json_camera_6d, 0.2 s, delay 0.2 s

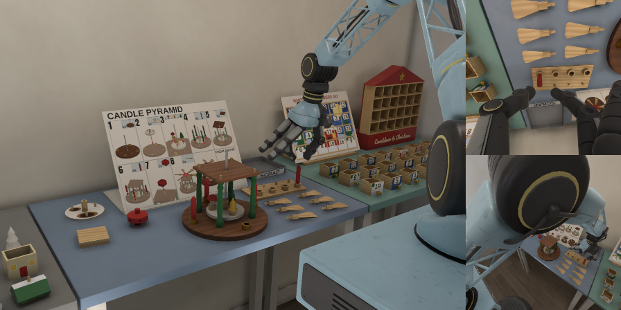R 213 -4 1372, -14 90 40, -90 5 -43, 29, tips 0 -28 176, 30 125 157, 0 25 178, -30 123 159. Camera 534, 3 -95 -30
{"arm": {"position": [0.213, -0.004, 1.372], "rotation": [0.413, 0.423, -0.807, -0.900, 0.054, -0.432], "gripper": 0.029, "thumb": [0.000, -0.028, 0.176], "index": [0.030, 0.125, 0.157], "middle": [0.000, 0.025, 0.178], "ring": [-0.030, 0.123, 0.159]}}

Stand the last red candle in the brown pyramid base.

{"arm": {"position": [0.220, 0.007, 1.387], "rotation": [0.637, 0.376, -0.673, -0.753, 0.114, -0.648], "gripper": 0.029, "thumb": [0.000, -0.027, 0.176], "index": [0.030, 0.125, 0.157], "middle": [0.000, 0.025, 0.178], "ring": [-0.030, 0.125, 0.156]}}
